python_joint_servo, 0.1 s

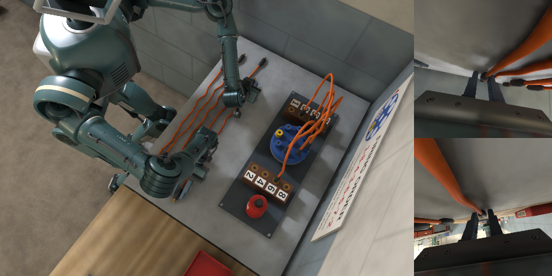R joints 94 26 -132 102 89 -104 4, 351 -295 15, -27 -77 -58, 95 -32 0, 22. L joints 87 9 -122 78 62 -102 -33, 520 188 15, 26 77 -59, -95 32 0, 22. Torso joints 331. Base. Camera 481 -600 1139, -6 42 -90, 98 21 3
right.servo_j([1.640, 0.451, -2.312, 1.780, 1.560, -1.812, 0.076])
right.gripper.move(0.022)
left.servo_j([1.516, 0.149, -2.136, 1.363, 1.087, -1.781, -0.579])
left.gripper.move(0.022)
torso.move(0.331)
base.move(0.000, 0.000, 0.000)

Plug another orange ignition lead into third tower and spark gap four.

right.servo_j([1.640, 0.453, -2.315, 1.779, 1.557, -1.810, 0.074])
right.gripper.move(0.000)
left.servo_j([1.511, 0.146, -2.136, 1.350, 1.089, -1.780, -0.579])
left.gripper.move(0.000)
